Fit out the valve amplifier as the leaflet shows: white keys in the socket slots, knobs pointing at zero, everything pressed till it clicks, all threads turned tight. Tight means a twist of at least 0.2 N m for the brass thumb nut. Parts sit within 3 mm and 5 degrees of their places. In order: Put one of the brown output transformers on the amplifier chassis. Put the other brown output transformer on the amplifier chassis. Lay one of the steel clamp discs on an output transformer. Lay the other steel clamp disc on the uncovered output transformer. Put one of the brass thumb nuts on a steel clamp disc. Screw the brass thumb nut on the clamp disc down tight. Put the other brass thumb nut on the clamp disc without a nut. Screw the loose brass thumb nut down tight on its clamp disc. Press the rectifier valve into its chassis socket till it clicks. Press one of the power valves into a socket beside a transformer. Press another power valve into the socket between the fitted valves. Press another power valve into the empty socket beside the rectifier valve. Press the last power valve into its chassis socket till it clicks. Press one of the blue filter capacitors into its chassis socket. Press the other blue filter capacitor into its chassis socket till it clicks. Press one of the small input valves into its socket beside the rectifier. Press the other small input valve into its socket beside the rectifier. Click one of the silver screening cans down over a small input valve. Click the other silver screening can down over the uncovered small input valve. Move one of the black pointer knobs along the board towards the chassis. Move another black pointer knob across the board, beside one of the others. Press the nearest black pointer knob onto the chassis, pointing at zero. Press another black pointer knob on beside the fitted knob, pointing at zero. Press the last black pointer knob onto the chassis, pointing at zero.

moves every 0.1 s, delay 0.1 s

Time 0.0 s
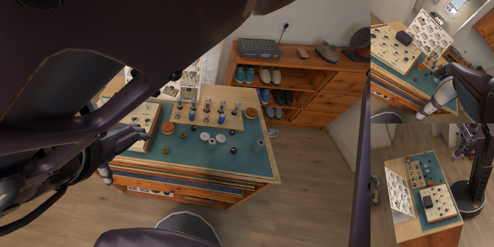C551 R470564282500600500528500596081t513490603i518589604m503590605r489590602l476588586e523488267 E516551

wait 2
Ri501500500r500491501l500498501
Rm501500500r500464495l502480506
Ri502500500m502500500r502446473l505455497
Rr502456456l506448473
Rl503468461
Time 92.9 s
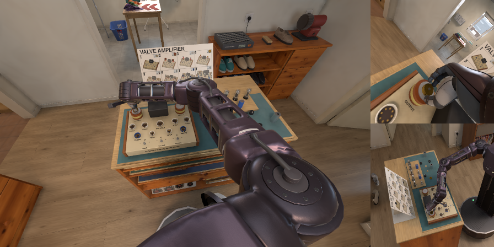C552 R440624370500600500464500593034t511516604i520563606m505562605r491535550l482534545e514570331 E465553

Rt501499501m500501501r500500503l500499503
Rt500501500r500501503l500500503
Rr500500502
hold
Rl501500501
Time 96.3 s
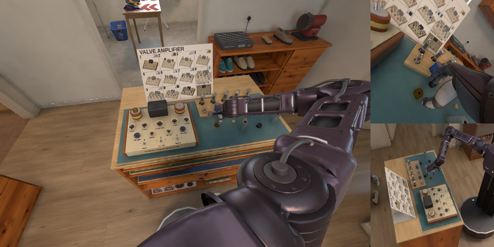C552 R544635362500600500509500600040t512513604i520565606m505566606r491534555l482533550e591555307 E465553

hold
R498499501
hold
hold
hold
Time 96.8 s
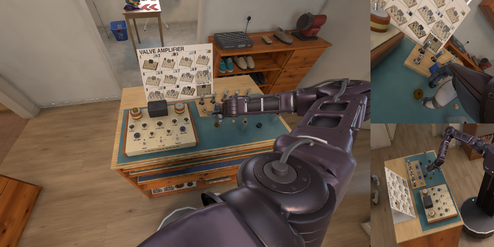C552 R544634363500600500509500600040t512513604i520565606m505566606r491534555l482533550e590555308 E465553

R499514499t500502500i500499500m500499500
R499527498t501508499i499496499m500496499
R499532499t500503500i500497500m500497500
R499526499t501508499i500496500m500496499
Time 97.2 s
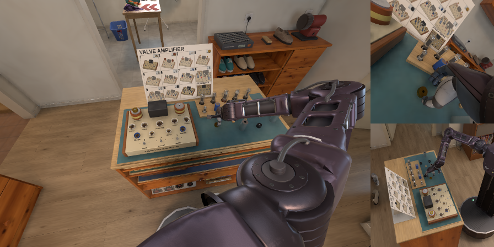C552 R544643362500600500509500600033t513518604i520563605m505563605r491534555l482533550e588558310 E465553

R499515499t500498500i500500501m500499500
hold
Ri500501500
Rt500503500i500494499m500495500
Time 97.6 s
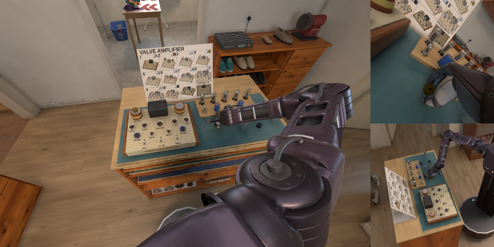C552 R544647362500600500509500600033t513517604i520562606m505562605r491534555l482533550e586560312 E465553

hold
Rm500495500
Rt500503500i500496500m500495500
Rm500495500
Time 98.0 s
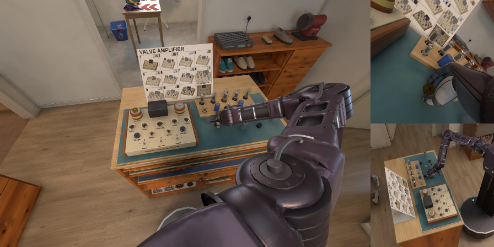C552 R544647362500600500509500600024t513520604i520556605m505557605r491534555l482533550e586560311 E465553

Rt500499500i500501500m500499500
Rt500507498i499498499m500497498
Rt501516496i499494498m500494497r500500498l500500498
Rt502522493i499490497m500491496
Rt502520494r500500498
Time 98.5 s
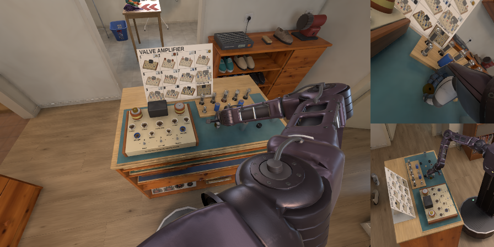C552 R544647362500600500509500600021t513522604i520555605m505555605r491534554l482533549e586560311 E465553

Rt501520494i499490497m499489496r500500498l501500498
Rr500500498
Ri498490497r500500498l501500498
Rt502519494r500500498l500500498
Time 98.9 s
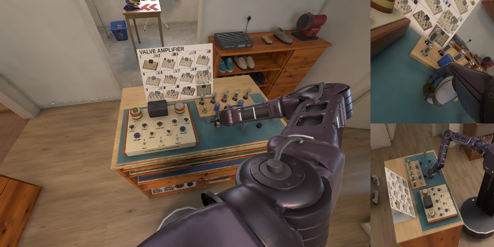C552 R544647362500600500509500600019t513523604i520555605m505555605r491534552l482533546e586560311 E465553

hold
R499492499r500500498l500500498
R499480499
R494468501500498500500
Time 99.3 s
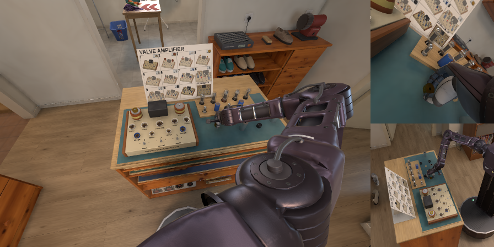C552 R544645362500600500509500600020t513523604i520555605m505555605r492534549l482533544e588558310 E465553

R484461504500494500500r500501498l500501499
R473463508500488500500
R464474511500484500500
R459482513500482500500
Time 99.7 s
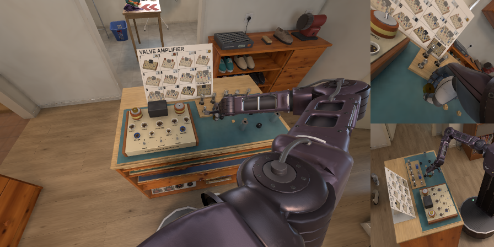C552 R536631365500600500498500600019t513523604i520555605m505555605r492534548l482534543e588556311 E465553

R457486514500481500500
R458486514500481500500
R458485513500481500500e480500518
R458485513500482500500
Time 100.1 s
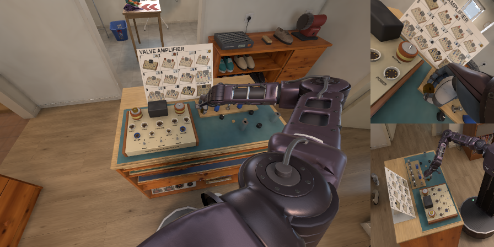C552 R520625371500600500472500596019t513523604i520555605m505555605r492535547l482534543e581558317 E465553

R458485513501482501500
R459487512500482501500
R460486512500482500500
R465491511500484500500
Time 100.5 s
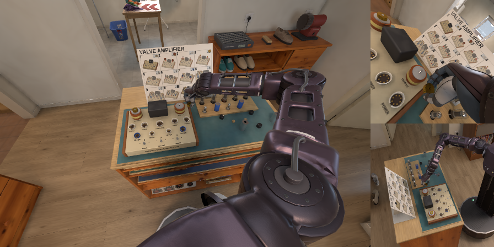C552 R503619376500600500448500585019t513523604i520555605m505555605r492535547l482534543e570558325 E465553

R475501507501489500500
R487507503501494500500
R495505500
hold
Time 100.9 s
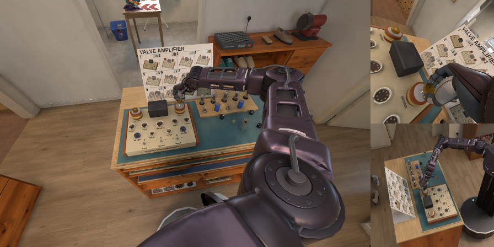C552 R494620379500600500437500577019t513523604i520555605m505555605r492535547l482534543e565559327 E465553

hold
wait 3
R500499498
hold
hold
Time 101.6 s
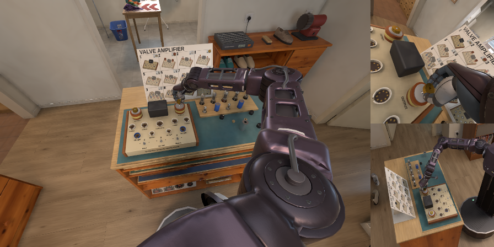C552 R494620379500600500437500577019t513523604i520555605m505555605r492535547l482534543e565559327 E465553

hold
R500500499499500501500
R500501499497500503500
R500504498
R500507498
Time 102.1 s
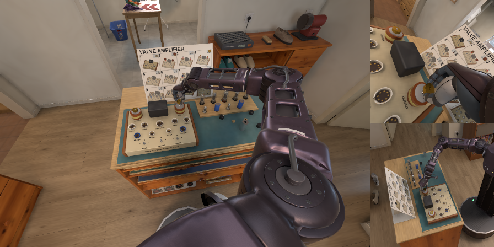C552 R494620379498600498437500577019t513523604i520555605m505555605r492535547l482534543e565560327 E465553

R500509498
R500508499
R500505499
hold
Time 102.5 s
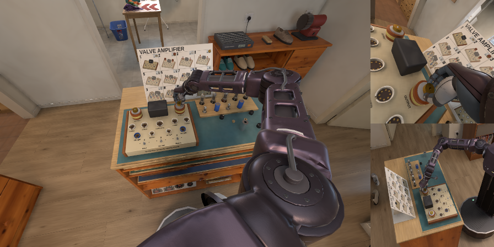C552 R494624379497600497437500577019t513523604i520555605m505555605r492535547l482534543e565561327 E465553

hold
Rt501515496i499492498m500493497r500501500l500501500
R499500499t500505499i500497499m500497499l500501500
Rt500499500i500501500m500501500r500499500l500499500
R498500500t500497500i500503500m500503500r500499500l500499500
R498500501t500496500i500505500m500505500
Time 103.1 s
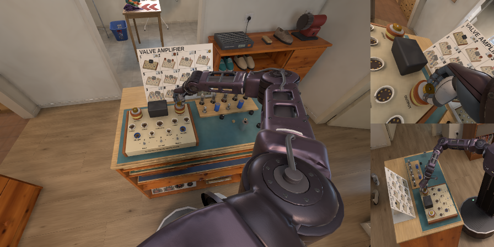C552 R494624379497600497437500577024t513520604i520556605m505556605r492534548l482534543e564561328 E465553

R497500502501500499500t500484500i500517500m500518500r500500503l500500502
R497500502t500478499i500519500m500519500l501499503
R497500502t500483499r500500506l501499505
R498499502t500494500
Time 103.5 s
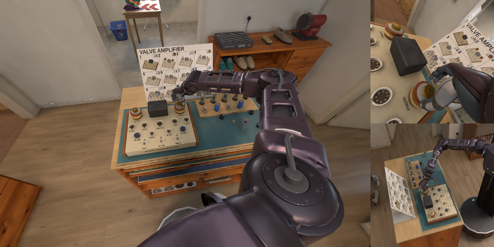C552 R493625380498600498437500577062t513501604i520575605m505575605r492534551l482533546e563561328 E465553

R497499502501500499500i500502500m501502500l500500503
R497500502r500500502
R497500502t500502500l500500502
R497500502t500501500
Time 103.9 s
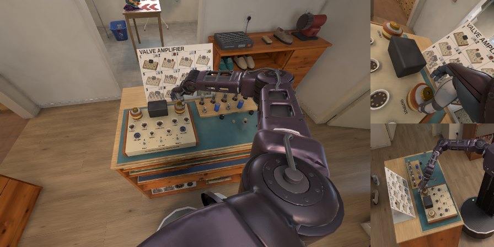C552 R492625382499600499437500577063t513501604i520577605m506577605r492534555l482533549e561562329 E465553

R497500503501500500500
R497500503
R496500502501499499500
R492499501
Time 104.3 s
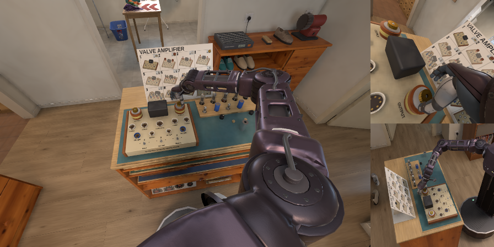C552 R491625383500600500436500577064t512500604i520577605m506577605r492534555l482533550e560562329 E465553

R488499500
R486499502t501504500
R486499504t502507501
R488499508t502509501
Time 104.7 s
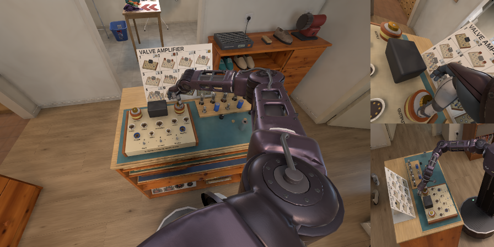C552 R487625384500600500436500577069t515495604i520577605m506577605r492534555l482533550e555563331 E465553

R491499512t499511501
R498500514t496512501
R505500513t493512500
R511500509t490508500
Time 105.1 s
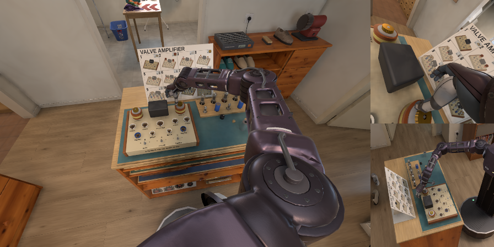C552 R486625388500600500436500577059t520505605i520577605m506577605r492534555l482533550e553563332 E465553

R513500505t489504500
R513500499t492498500e509496498
R510499494t496495500
R507498490t502493500
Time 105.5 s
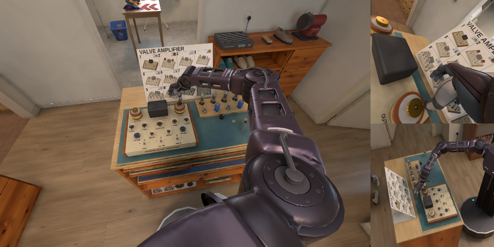C552 R490625389500600500436500577056t508509605i520577605m506577605r492534555l482533550e555562331 E465553

R504499488t504494500
R500500488t505494500
R495500487t506493500
R490499489t508494500
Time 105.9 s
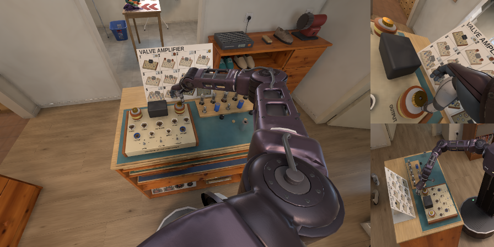C552 R491625385500600500436500577062t507502604i520577605m506577605r492534555l482533550e558562329 E465553

R487499492t510497500
R486499497t510501500
R486499502t509504501
R489499508t505506500
